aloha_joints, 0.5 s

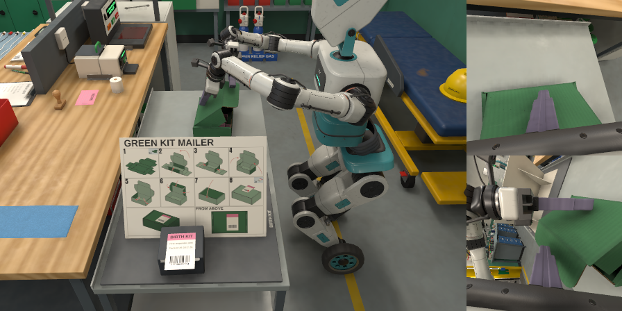R joints 79 36 -60 87 -54 69 32, 490 8 984, -9 89 -45, 22 -42 -88, 0. L joints 113 22 -104 77 -73 62 56, 611 31 914, 34 -33 -88, -1 -94 34, 0. Torso joints 199. Base. Camera 442 1328 1691, 3 -78 -63, -100 -3 0
[1.970, 0.385, -1.816, 1.337, -1.271, 1.088, 0.982, 0.00, 1.385, 0.629, -1.041, 1.520, -0.944, 1.201, 0.557, 0.00, 0.199, 0.000, 0.000, 0.000]

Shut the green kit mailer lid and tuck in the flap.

[1.967, 0.382, -1.818, 1.334, -1.270, 1.091, 0.979, 0.00, 1.383, 0.621, -1.044, 1.523, -0.951, 1.185, 0.562, 0.00, 0.199, 0.000, 0.000, 0.000]
